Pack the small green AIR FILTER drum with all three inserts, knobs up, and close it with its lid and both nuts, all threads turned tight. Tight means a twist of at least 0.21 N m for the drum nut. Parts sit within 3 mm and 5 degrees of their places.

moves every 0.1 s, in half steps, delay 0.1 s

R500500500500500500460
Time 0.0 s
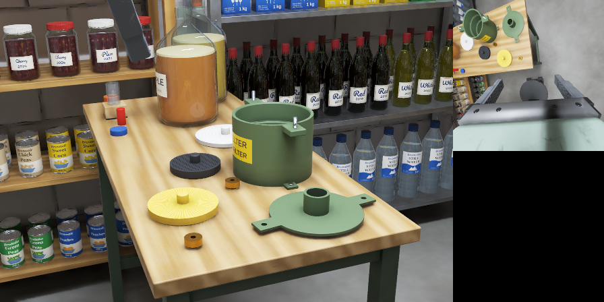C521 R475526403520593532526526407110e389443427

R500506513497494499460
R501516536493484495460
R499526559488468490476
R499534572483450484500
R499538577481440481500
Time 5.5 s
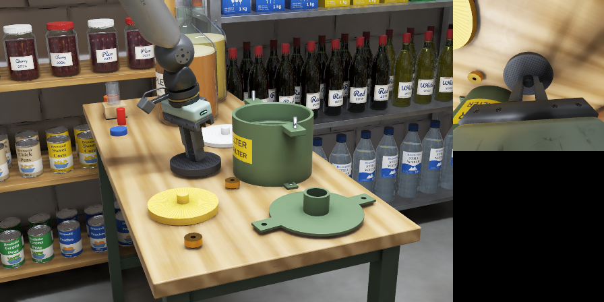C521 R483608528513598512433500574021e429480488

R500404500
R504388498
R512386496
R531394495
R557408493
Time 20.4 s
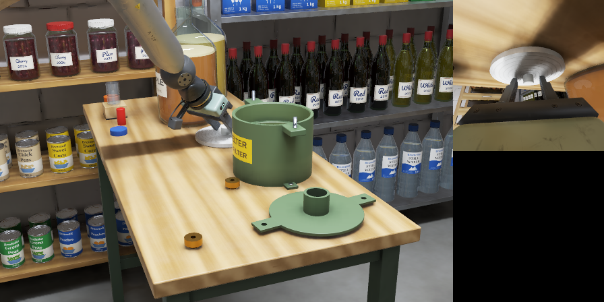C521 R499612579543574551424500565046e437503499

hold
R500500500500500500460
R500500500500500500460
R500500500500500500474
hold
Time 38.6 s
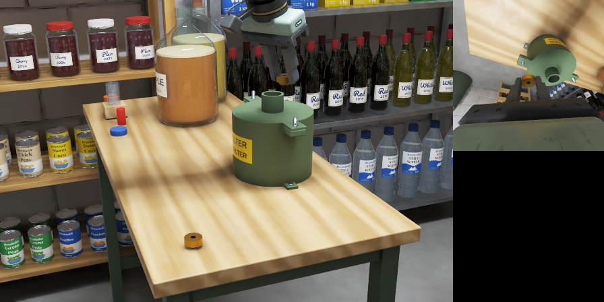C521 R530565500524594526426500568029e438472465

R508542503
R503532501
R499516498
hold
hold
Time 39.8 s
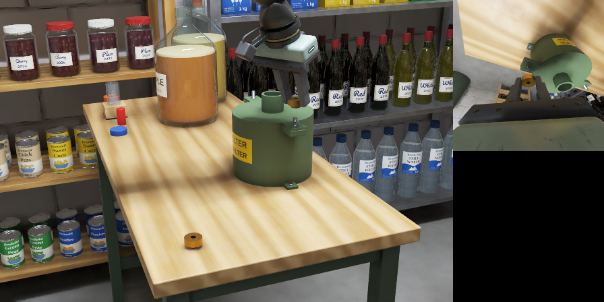C521 R532575500524593527426500567029e442475465

R500510500
R499510498
R499510498
R500510500
R500510500
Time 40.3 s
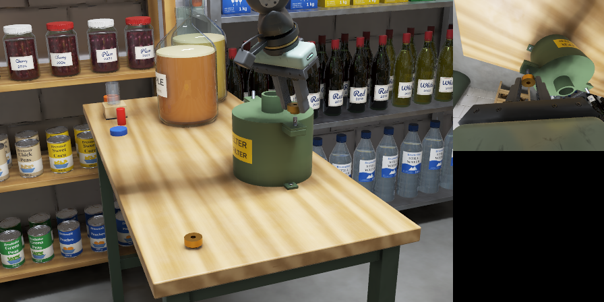C521 R532577500524593527426500567029e442476465

R500510500
R500510500
R500510500
R500510500e502506508
R500510500
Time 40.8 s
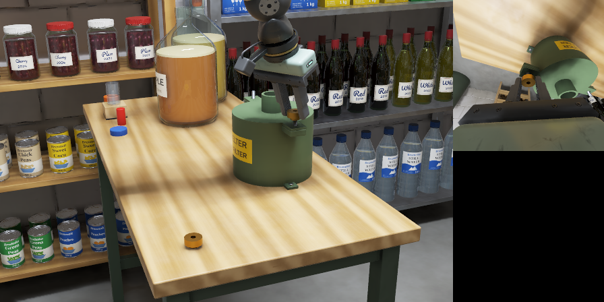C521 R532581500524593527426500567029e443478466

R500508500
hold
R498502501
hold
hold
R499504498495544507506
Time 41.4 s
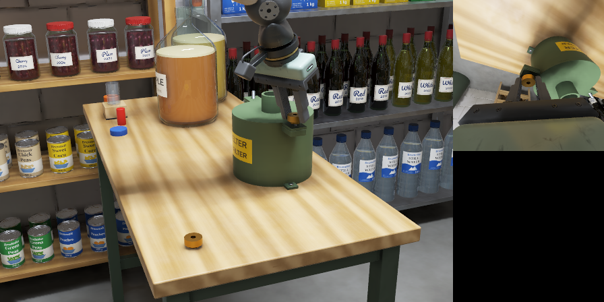C521 R532582500525593527426500567029e444478466

R499506498490590516500
R499506498492604520500
R497506499497604520500
R499506498499606521500
R500506500504606521500
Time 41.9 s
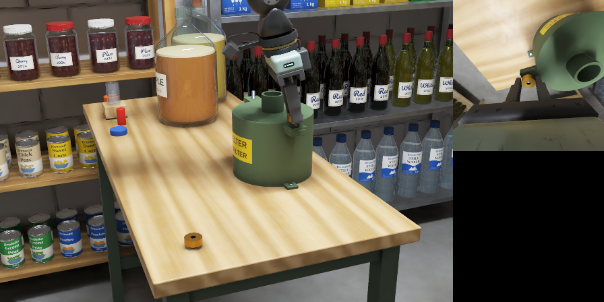C521 R532582499518598498510500599029e438489488

R500504500507606519500
R500504500511606517500e524550508
R500506500513606511500
R500506500511606508500
R500506500509608504500
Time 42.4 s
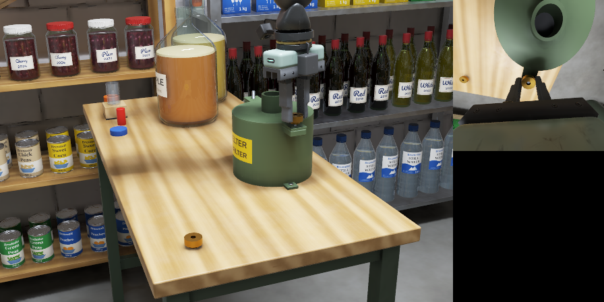C521 R532582499501600498590500545029e444500490

R499506498504608503500
R499506498500608500500
R499506498500608500500e494520519
R499506498500608500500
R499506498498608501500
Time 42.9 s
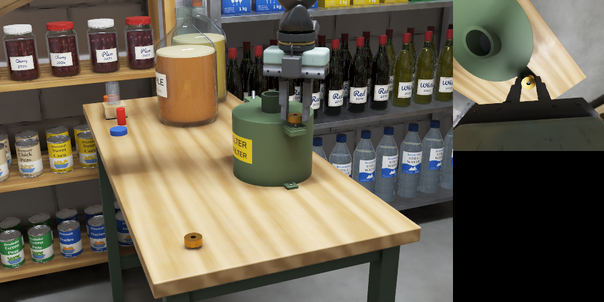C521 R532582499501600500584500446029e443504493

R497506499501608502500
R497506499500602500500
R497506499498564501500
hold
hold
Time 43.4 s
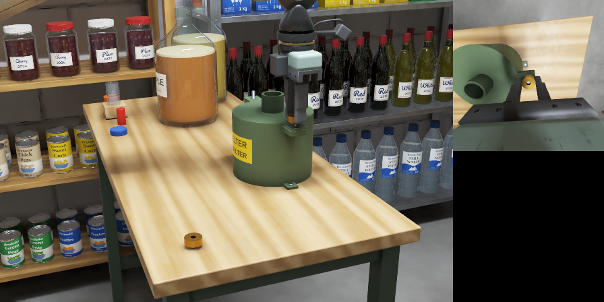C521 R532582499501600500531500405029e443507495

hold
R500500500500500500500
hold
hold
hold
R500500500500500500511
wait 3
R500500500500482500500
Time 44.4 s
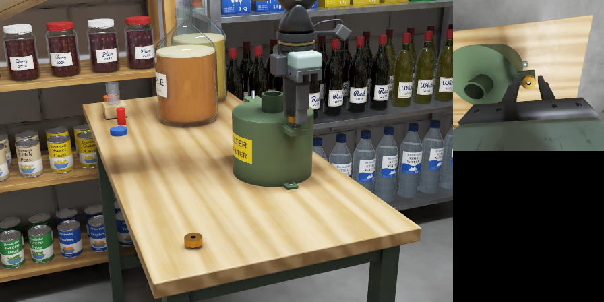C521 R532582499501600500531500405040e443507495

R498504501501438502500
R497504499499400503500
R499502498500386500500
R500500500502386499500e502486490
R500500500500386500500
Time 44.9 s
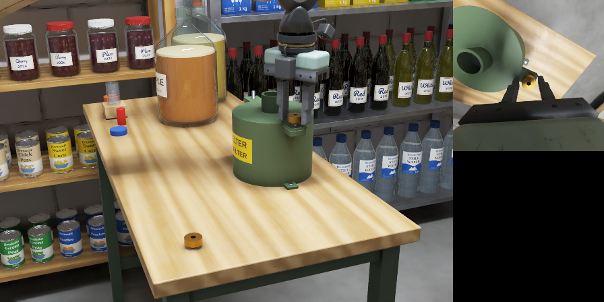C521 R532583499500600500588500453040e444503492

R499502503500384500500
R500498500500386500500
R501498497500386500500
R500500500500384500500
R500500500500384500500e505490484
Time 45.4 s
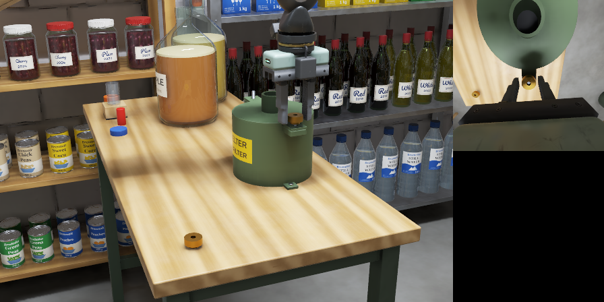C521 R532583499500600500581500558040e445499487

R500502500500386500500
R500500500500386500500
R500498500500386500500
R500500500500386500500
R500500500500386500500e508492485
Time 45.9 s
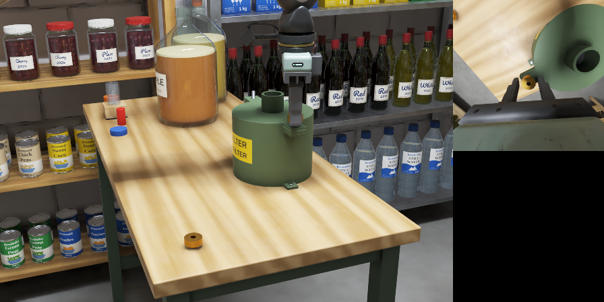C521 R531583499500600500496500600040e447496483

R500500500500386500500
R499502503500384500500
R501500497500386500500
R500498500500386500500
R500500500500384500500
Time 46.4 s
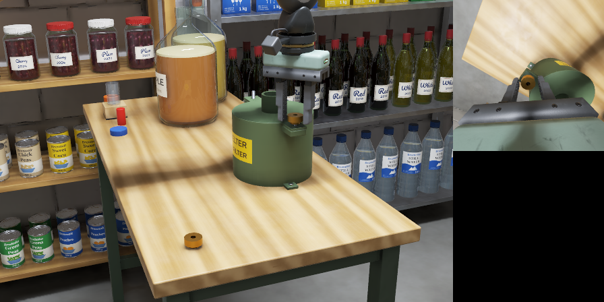C521 R532583499500600500405500530040e450493475

R500502500500386500500
R500500500500386500500
R500498500500386500500e507498483
R500500500500386500500
R500500500500386500500
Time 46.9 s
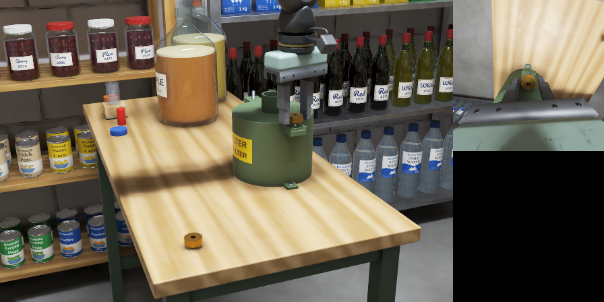C521 R531583499500600500430500428040e453492469

R500500500500404500500
R500500500500448500500
hold
hold
hold
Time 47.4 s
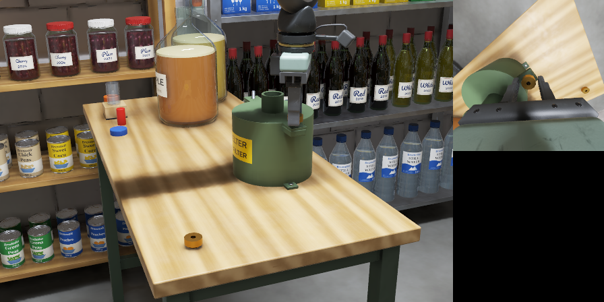C521 R531583499500600500479500402040e454492466

R500500500500500500485
hold
hold
hold
R500500500500520500500
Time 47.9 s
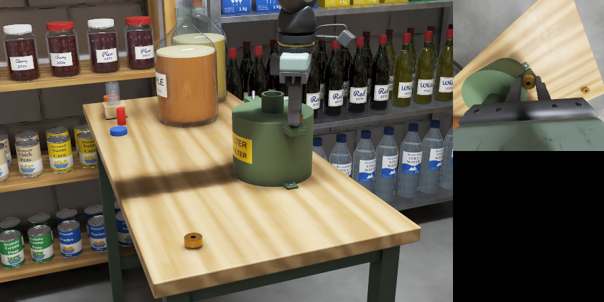C521 R531583499500600500479500402028e454492466

R500500500500564500500
R500500500500600500500
R500500500500612500500
R500500500500614500500e489502531
R500500500500616500500
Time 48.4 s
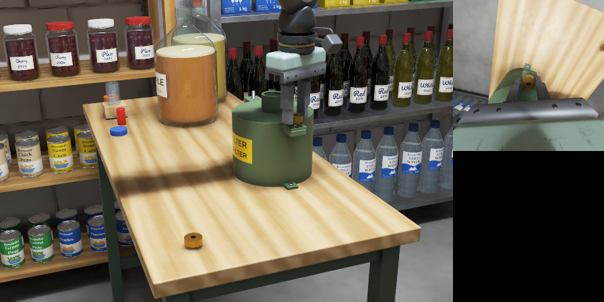C521 R532583499500600500411500454029e452492471

R500500500499616498500
R500500500500614500500
R500500500500614500500
R499500498498614501500
R497500499500614500500
